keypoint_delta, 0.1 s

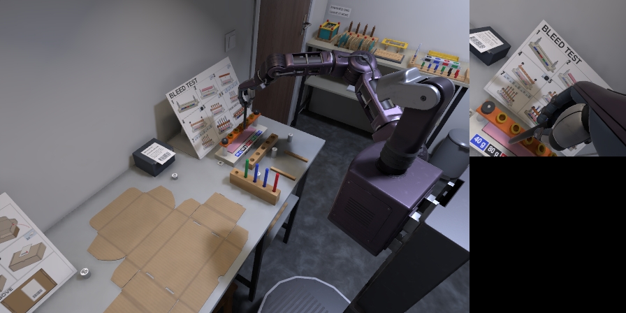R 58 594 921, 0 100 0, -83 0 55, 4, tips 13 30 105, 20 47 105, 5 46 105, -8 35 50, -18 34 45. Base. Camera 843, 2 69 73, 100 -3 0

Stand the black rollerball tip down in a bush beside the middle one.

R491500506497500503504500499t500505498i500499500m500496498r500500500l500500500 B500500500
